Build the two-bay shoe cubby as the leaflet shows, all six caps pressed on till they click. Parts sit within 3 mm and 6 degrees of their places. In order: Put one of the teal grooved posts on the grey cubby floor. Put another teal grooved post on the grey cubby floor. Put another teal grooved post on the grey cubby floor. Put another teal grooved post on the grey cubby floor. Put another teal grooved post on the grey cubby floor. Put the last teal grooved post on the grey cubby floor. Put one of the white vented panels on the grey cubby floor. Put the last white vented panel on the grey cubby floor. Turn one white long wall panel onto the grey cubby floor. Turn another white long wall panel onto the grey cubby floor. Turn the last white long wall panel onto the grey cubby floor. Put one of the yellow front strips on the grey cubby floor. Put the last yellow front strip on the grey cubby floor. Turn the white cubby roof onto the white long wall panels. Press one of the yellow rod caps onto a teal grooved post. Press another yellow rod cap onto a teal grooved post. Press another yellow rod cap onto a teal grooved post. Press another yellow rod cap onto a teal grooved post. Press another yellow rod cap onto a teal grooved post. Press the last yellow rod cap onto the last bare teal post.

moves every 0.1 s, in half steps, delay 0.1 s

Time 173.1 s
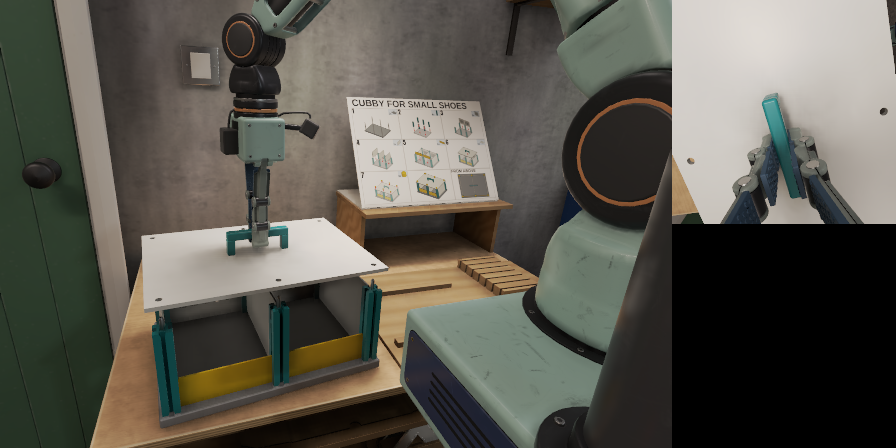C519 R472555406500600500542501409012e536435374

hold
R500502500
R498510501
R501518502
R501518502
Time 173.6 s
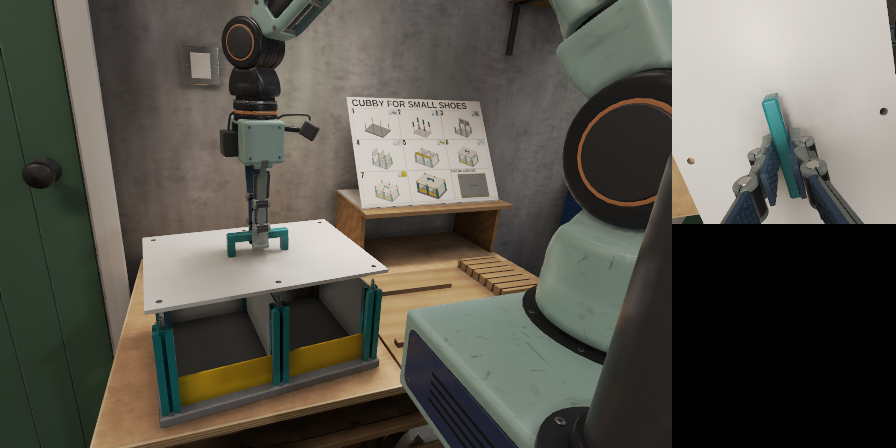C519 R471558406500600501543501410012e535435375

R502516499
R500514500
R500512500
R500512500
R500514500
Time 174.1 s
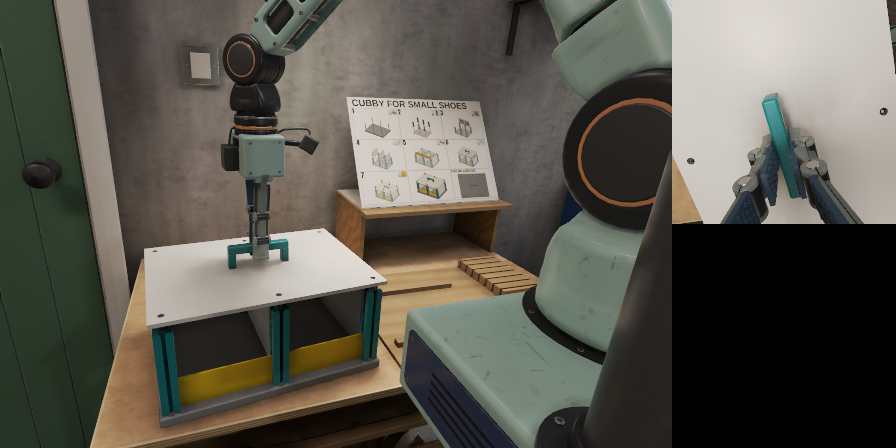C519 R472562406500600501543501410012e533437377

R500514500
R500508500
R502502499502500499500
hold
hold
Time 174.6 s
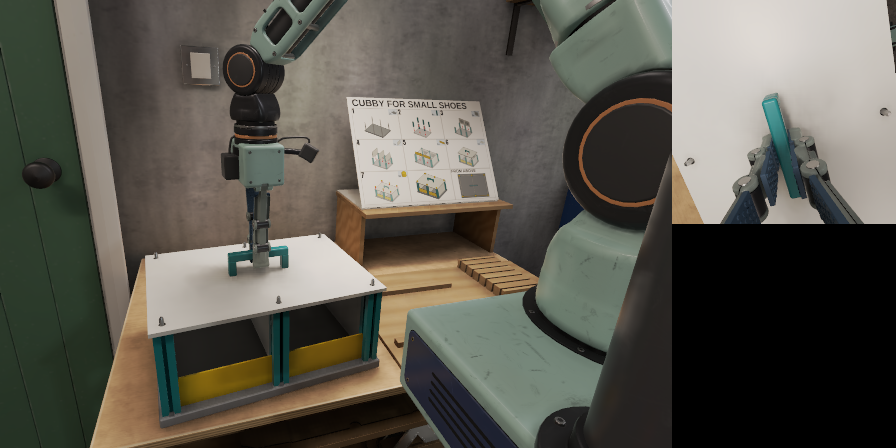C519 R472564406500600501543501410012e532438377

R500504500500500500523
hold
hold
hold
hold
hold
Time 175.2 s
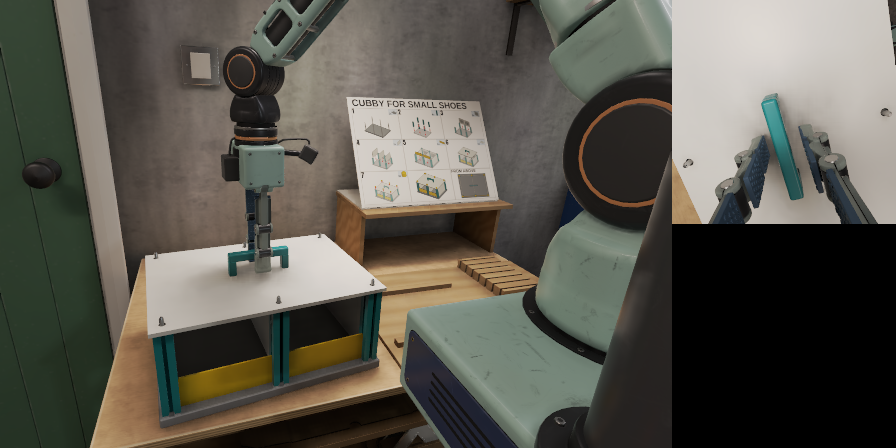C519 R472565406500600501543501410035e532438378

R500494500
R500472500
R506450501
R530448509500496500500
R560458521500490500500
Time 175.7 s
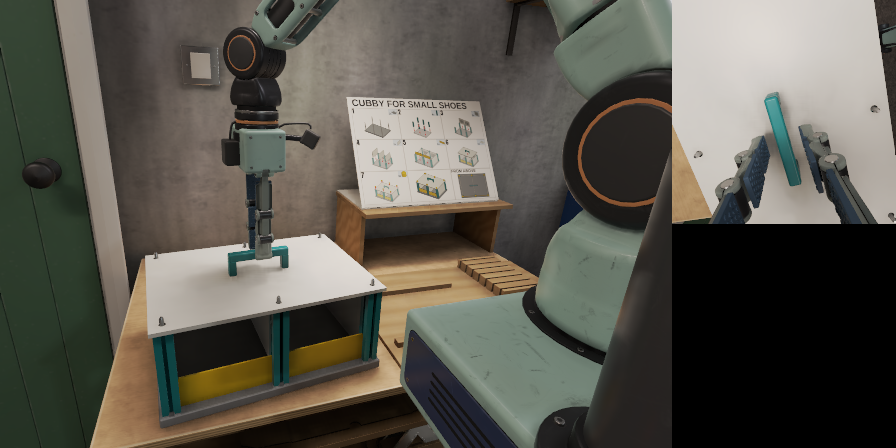C519 R476555408500600501545501411036e536434374

R585482529500484500500e559478493
R598506532500478500500
R601522536499474498500
R600524535499474498500
R600526535499472498500
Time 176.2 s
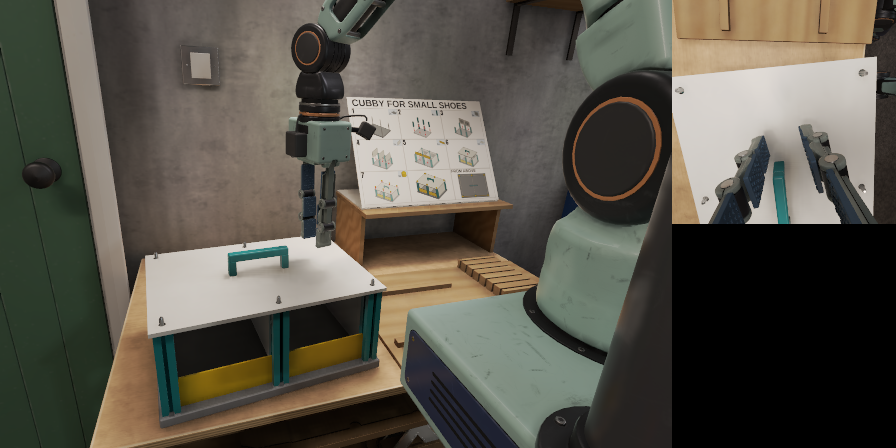C519 R500557416500600501561501421036e551430373

R603528535500468500500
R602530533500468500500e555506517
R602530533502466499500e556510519
R600530535502466499500
R600530535499466498500
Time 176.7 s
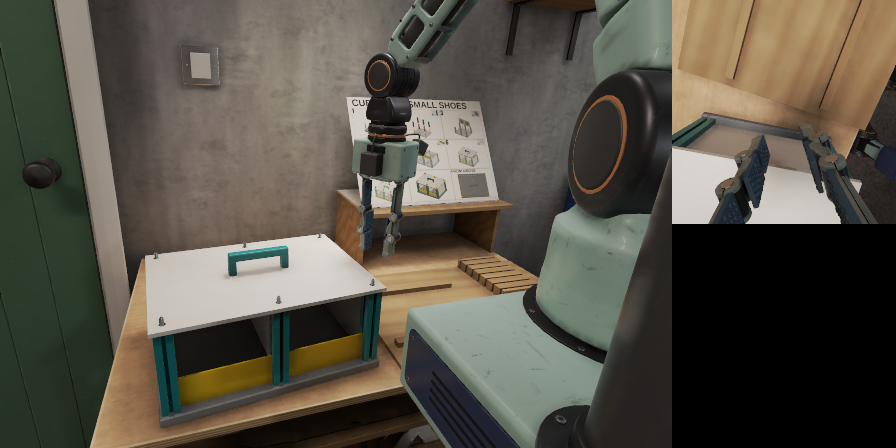C519 R530566426500600501584501446036e566432378

R600532535499464498500
R602534533502464499500
R599534533502464499500e565528517
R600534535500466500500
R600534535500468500500
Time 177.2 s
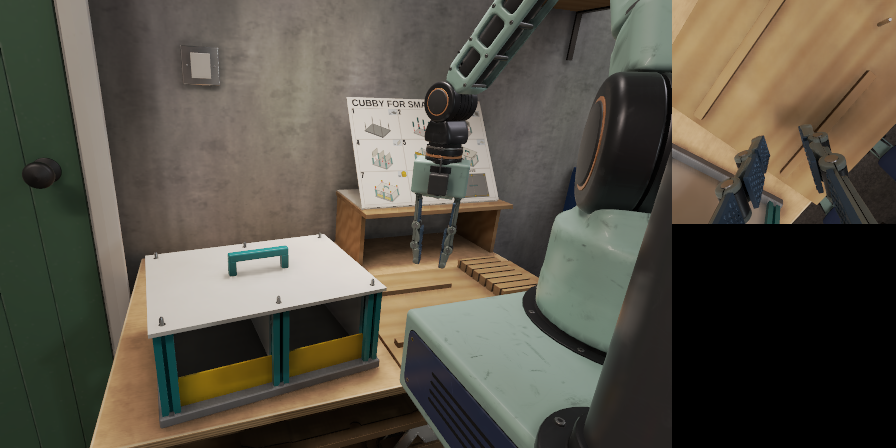C519 R555575434500600500596500474036e584439383

R597534534502468499500
R597536534502468499500
R599538533502470499500e564542510
R599538533502474499500e565546507
R599538533502476499500e560548508
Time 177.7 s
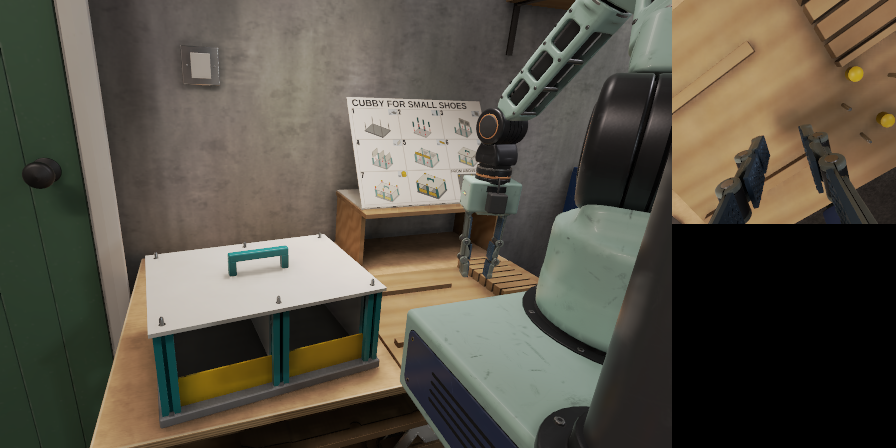C519 R583585443500600500600500502036e602451386

R593538533502478499500e553548506
R589538531502482499500e548550505
R571534525502486499500e537544504
R548526515502492499500e524530504
R525514508
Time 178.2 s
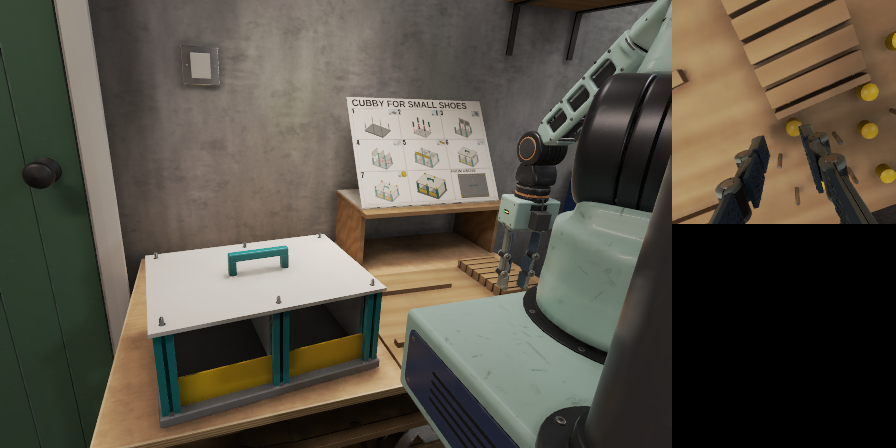C519 R604594450500600500598500518036e614463387

hold
hold
hold
hold
R499516498
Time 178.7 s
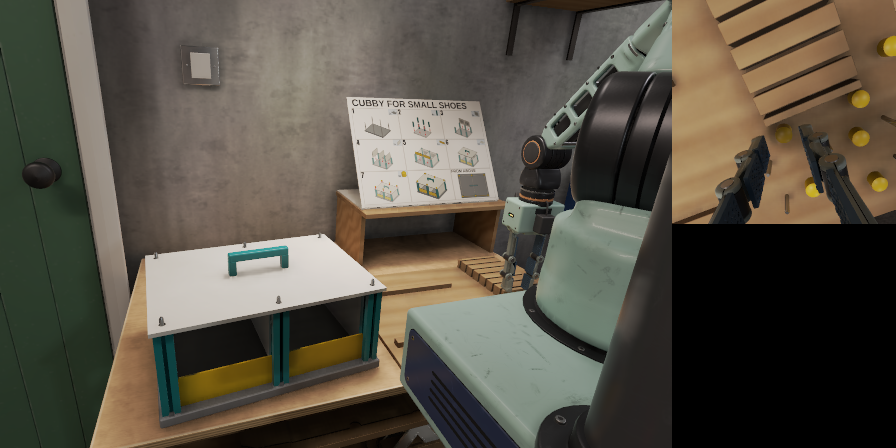C519 R604595450500600501598500517036e614464388

R497530497499498498500
R499538498
R500534500
R502522499
hold
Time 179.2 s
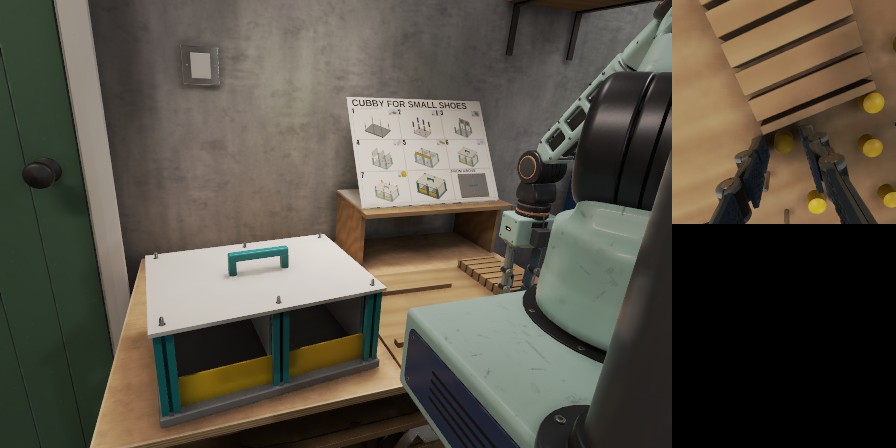C519 R604603450501600500598499518036e614468391

hold
R500500500500500500464
hold
hold
hold
hold
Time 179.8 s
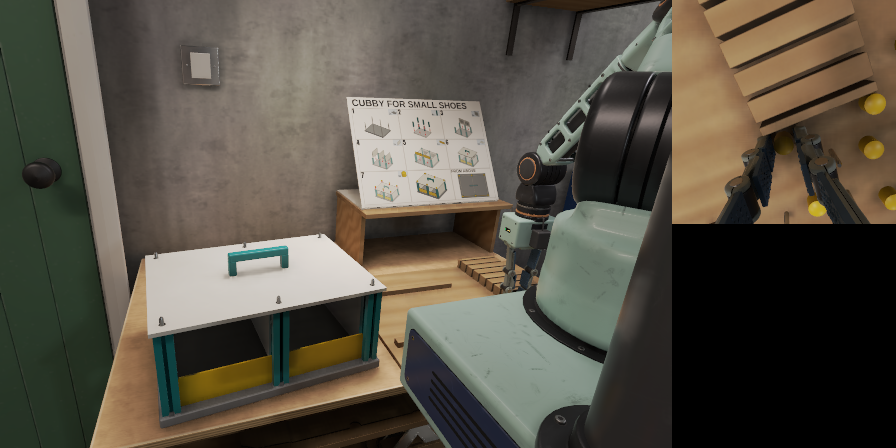C519 R604603450501600500598499518019e614468391

hold
R499496498
R499474498
R496450501
R476436499e490458478
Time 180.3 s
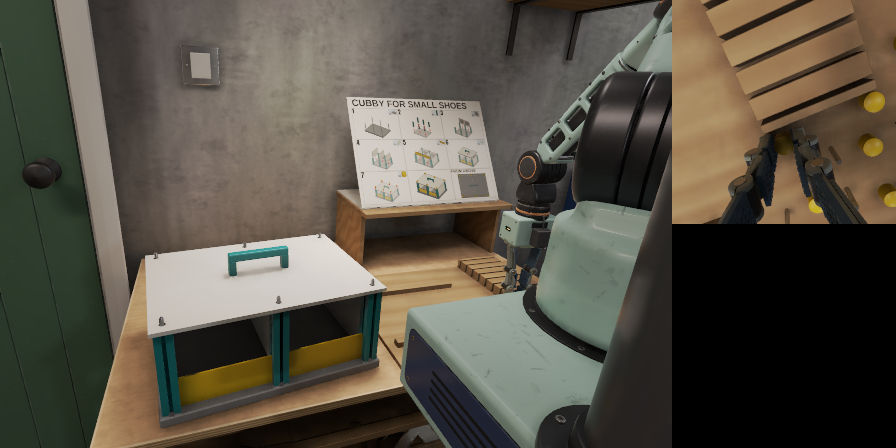C519 R604597450501600500598499518018e613464389

R451434493e479454481
R427442490
R410452488
R403462486
R401464485
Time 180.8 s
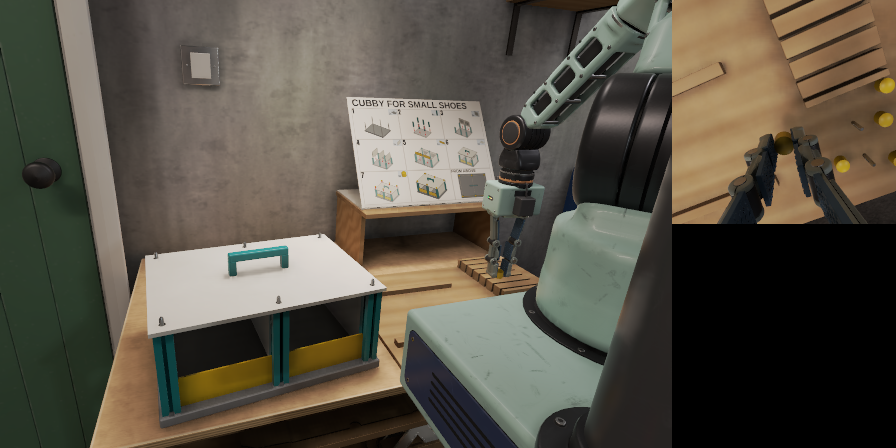C519 R587583447501600501598499518018e602452386

R402466487e457472501
R399466487e458476503
R399468487e454478504
R399470487
R402472487
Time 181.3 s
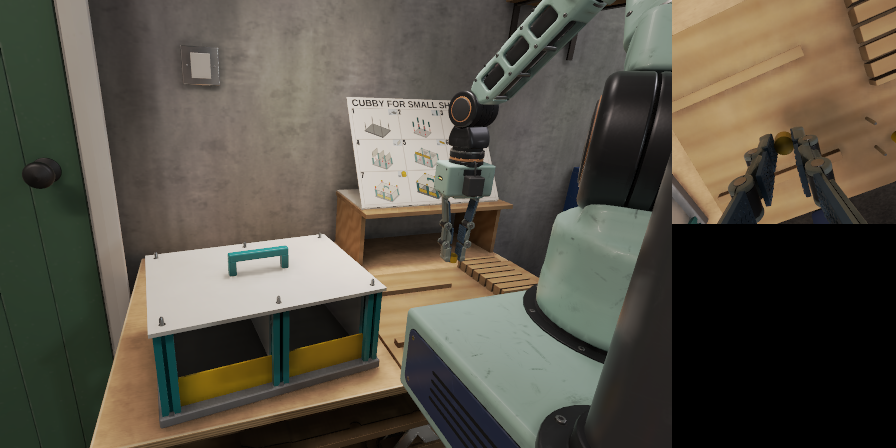C519 R559574444501600501598499518018e589445387

R399472487
R399474487
R398474485e454494507
R398474485e457498507
R399476487e454500509
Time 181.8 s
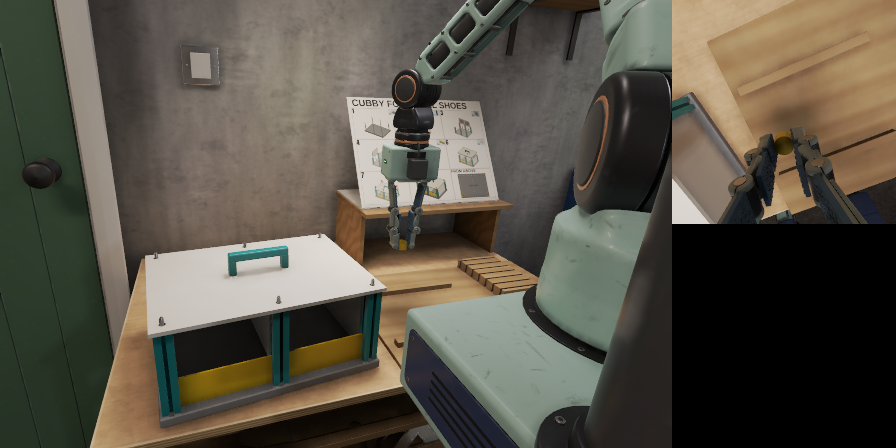C519 R529566440501600500598499518018e575442389

R397478488
R396480486
R397482483500500503500
R398484485
R396484486e444516514
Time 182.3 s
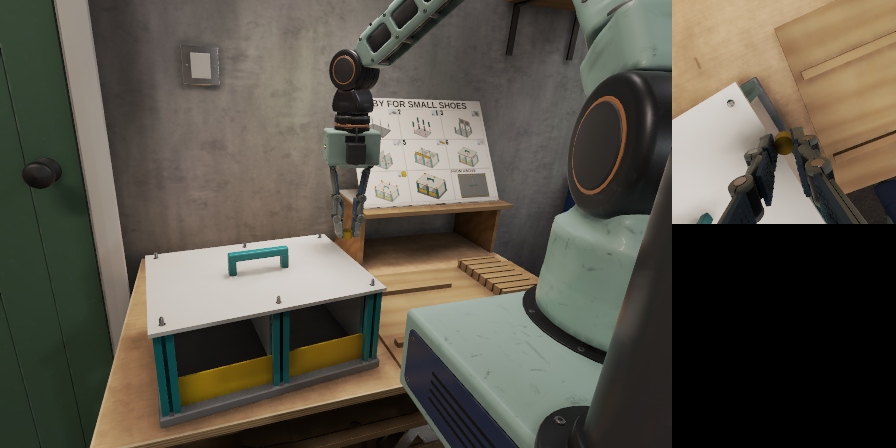C519 R503561436500600500598500518018e559444392

R396486486e442520514
R396490486e438524512
R396492486e436526510
R398498485e434530510
R406502486e435532506
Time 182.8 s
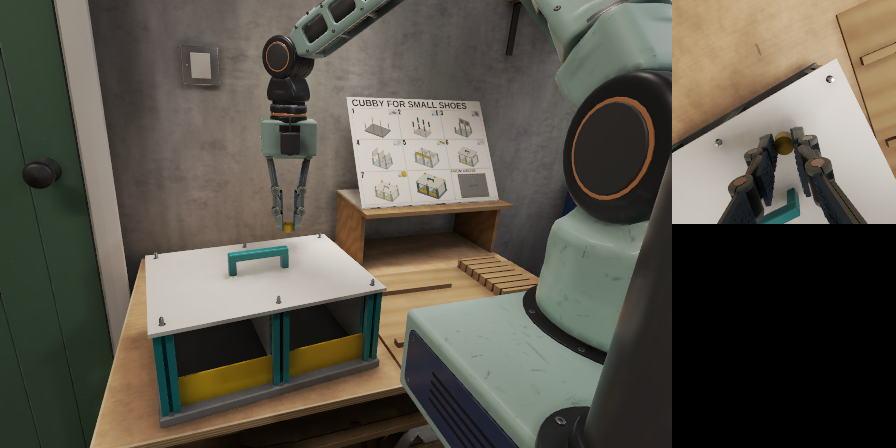C519 R472558432500600500598500518018e542451395

R424504489e447530504
R447506494
R472504497
hold
hold
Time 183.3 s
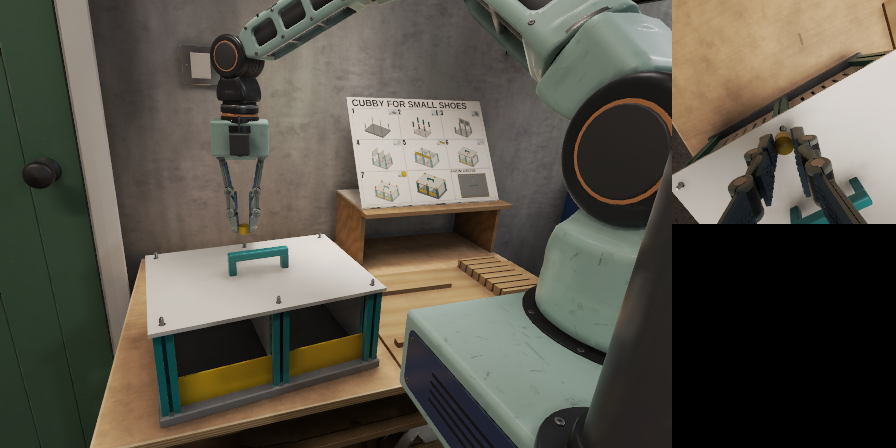C519 R460559431500600500598500518018e533456396

hold
R501512502
R501522504502502499500
R501524504
R500522500500500500500
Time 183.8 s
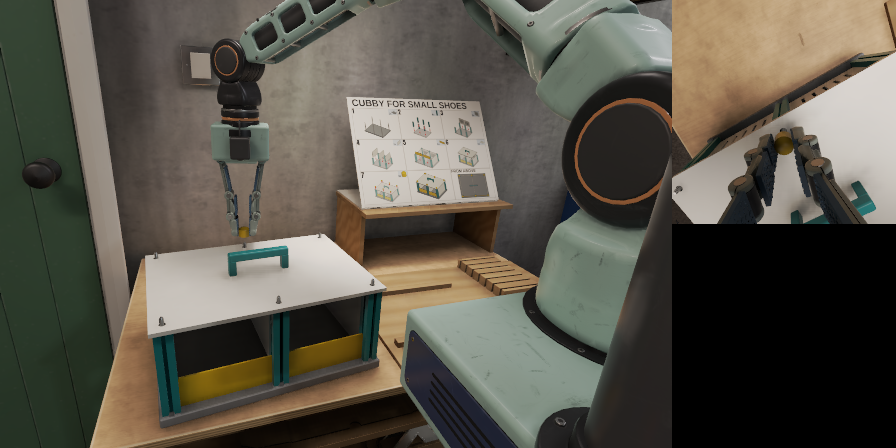C519 R460562431500600501598500517018e532457396

R500520500
R500520500
R500522500
R500520500
R500518500
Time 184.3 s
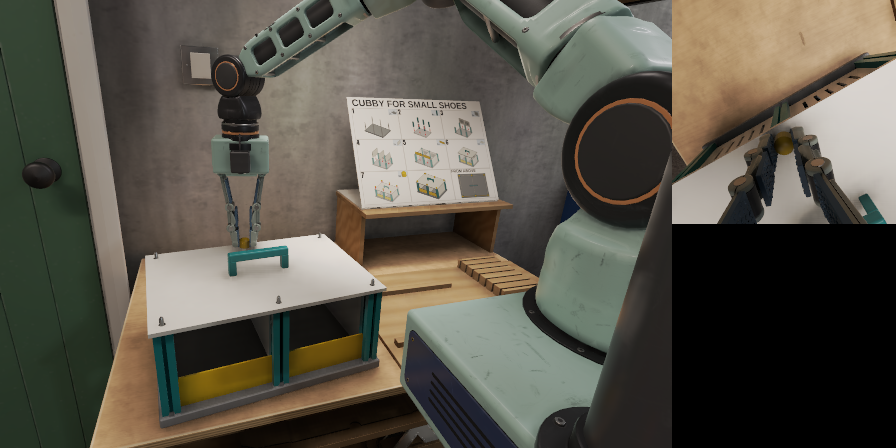C519 R460566431500600501598500518018e531459397

R500516500
R500506500
R500494500
R500492500
hold
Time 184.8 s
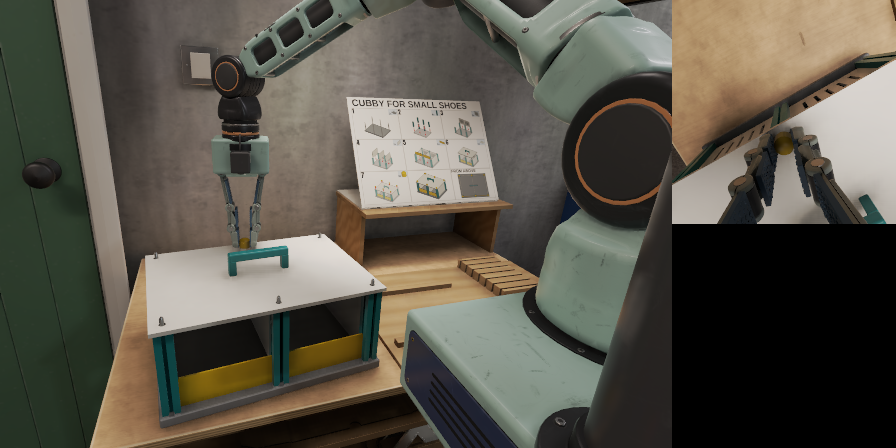C519 R460566431500600501598500518018e531459397

hold
R499492498500500500513
hold
hold
hold
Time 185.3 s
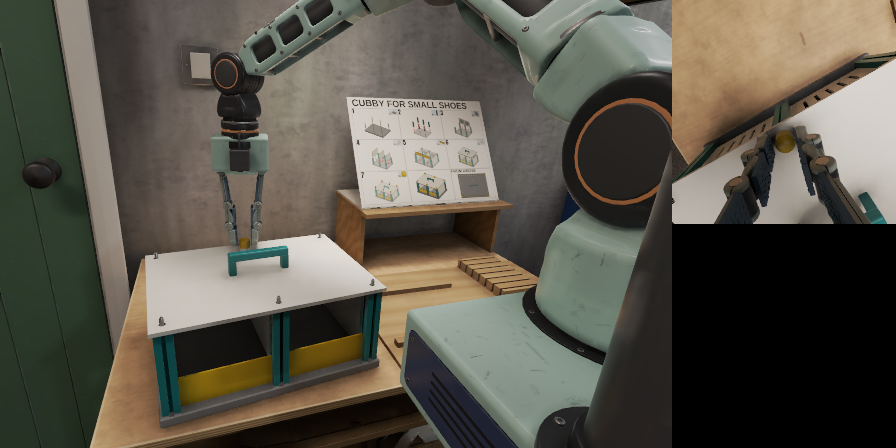C519 R460565431500600501598500518032e531458397

hold
hold
R503486500
R503462500
R526450500e529470492
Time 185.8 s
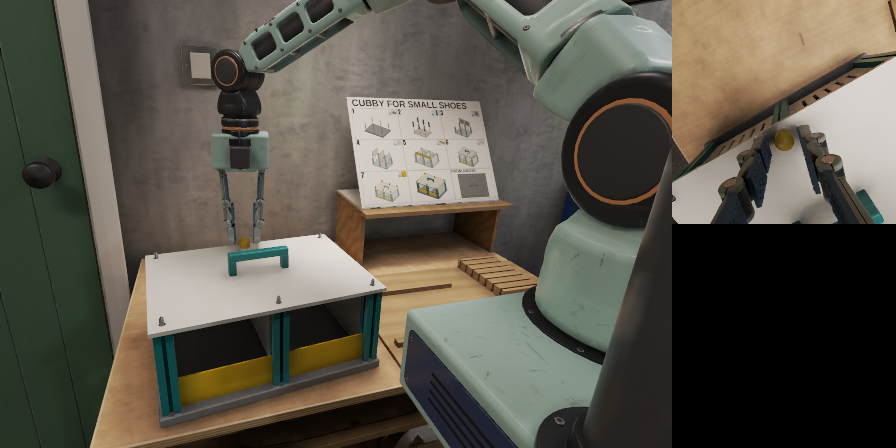C519 R460562431500600501598500518031e532456396

R564458500e556458490
R597478502e573452485
R607494501e574456484
R605506500e570464485
R605512500e566470483
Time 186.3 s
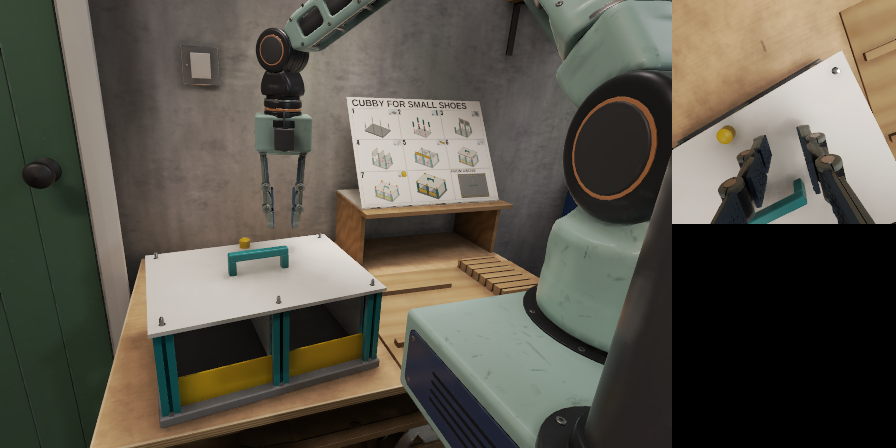C519 R487557431500600501598500518031e550444392

R605516500e563476482
R608520500e560480482
R607522501e557482482
R607522501e555486482
R604522501e553490483
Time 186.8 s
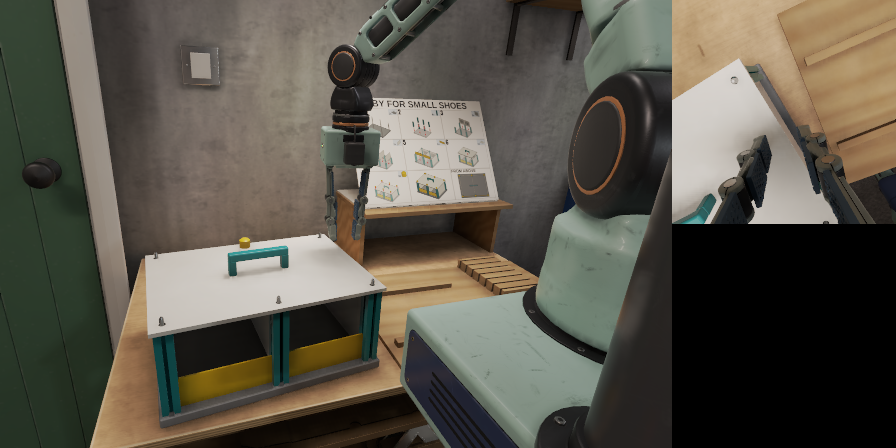C519 R516563431500600501598500518031e567439386

R604524501e551492484
R605526500e550494485
R608528500e550498485
R605528500e548502487
R605528500e550504488
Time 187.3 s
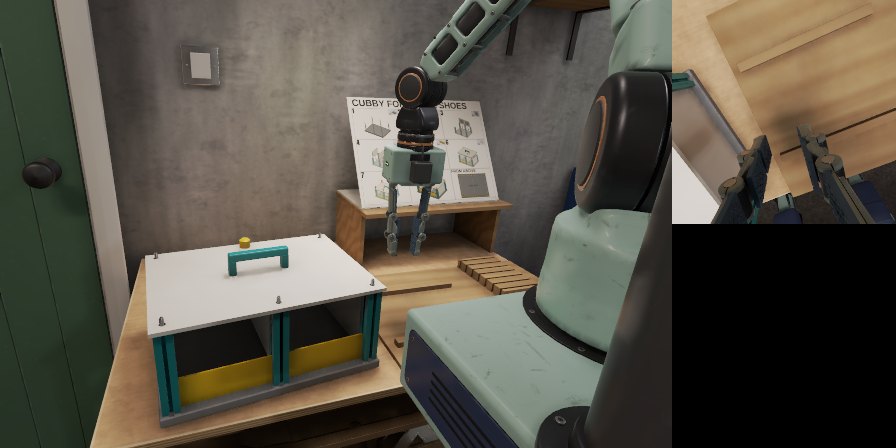C519 R542569431500600501598500518031e581438382

R604528501e549508491
R604530501e549512491
R601532501e549514491
R604532501e551516492
R604532501e551518492
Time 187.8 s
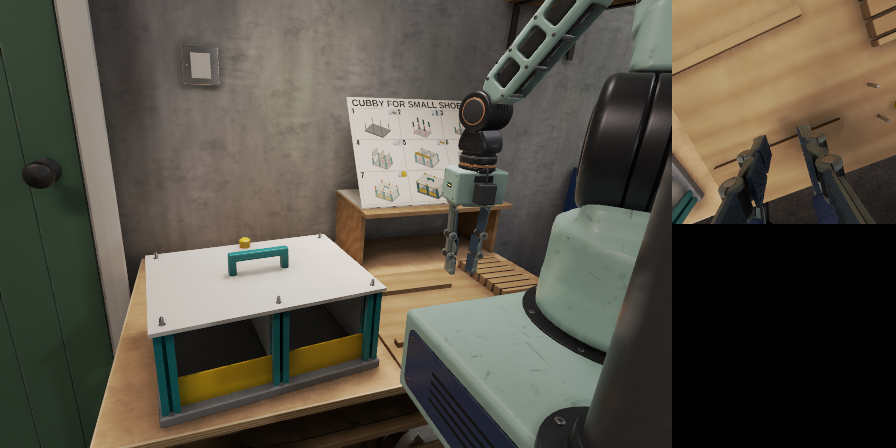C519 R573578431500600500598500518031e596441379

R604534501e552524491
R601534501e551526492
R602536499e552530491
R598538500e551532492
R597540502e548536492
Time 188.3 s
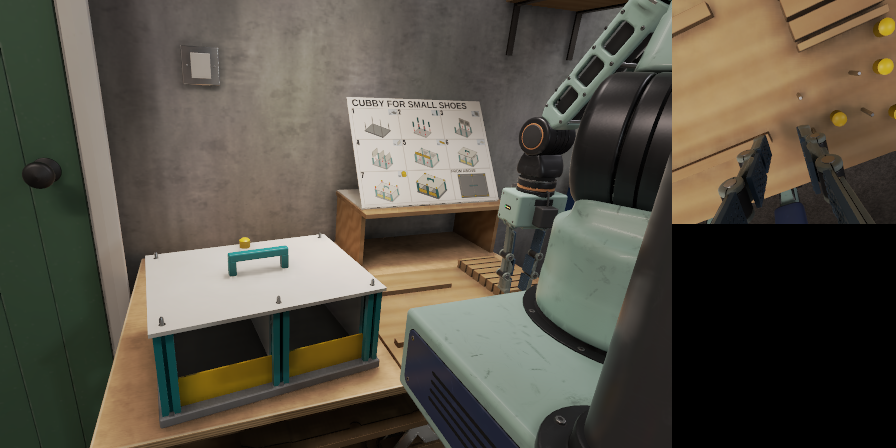C519 R601589431500600500598500518031e611449377

R581536501e540534496
R558532499e530528499
R534524501
hold
hold
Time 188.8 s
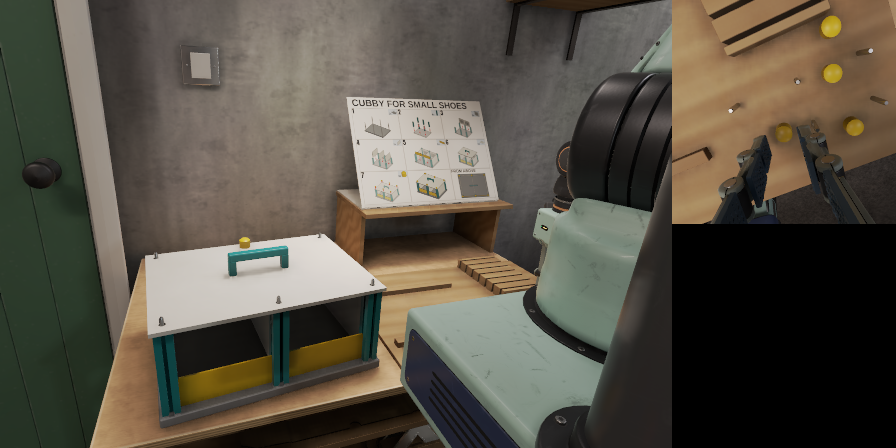C519 R612595431500600500598500518031e618456377

hold
R500500500
R500508500
R499522498
R496534498
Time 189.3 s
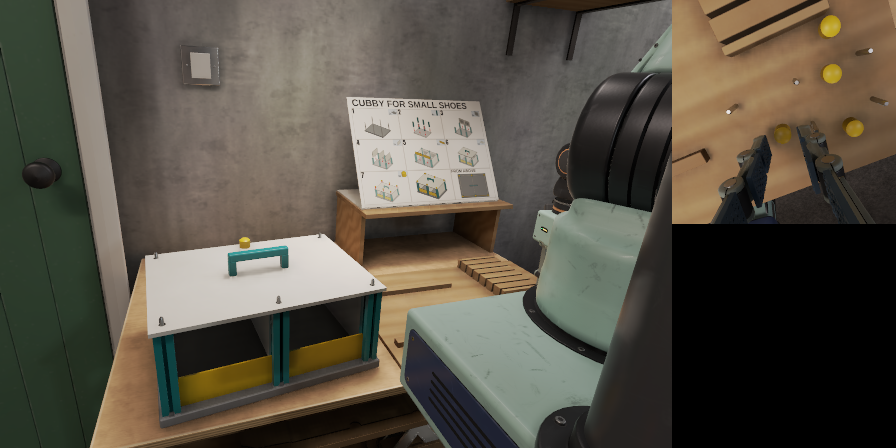C519 R612598430500600500598500518031e618457378

R497538500
R500528500
R500512500
R500502500
hold
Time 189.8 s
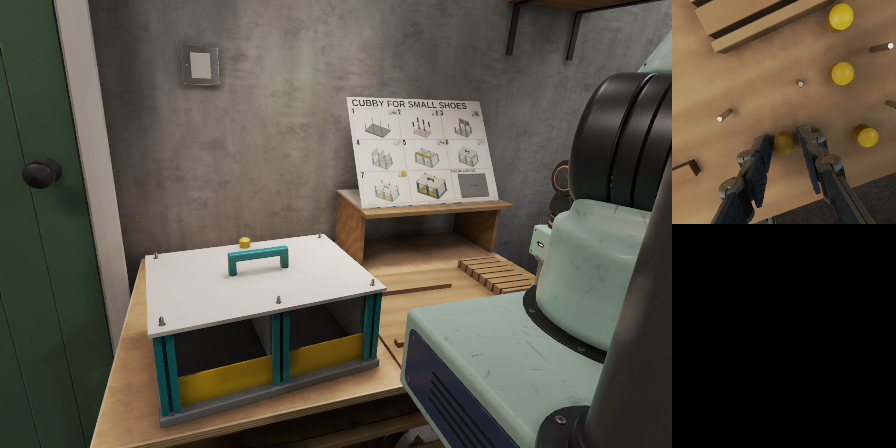C519 R612603430501600500598499518031e618461381

R500500500502500499468
hold
R500500500500500500500
hold
R500500500
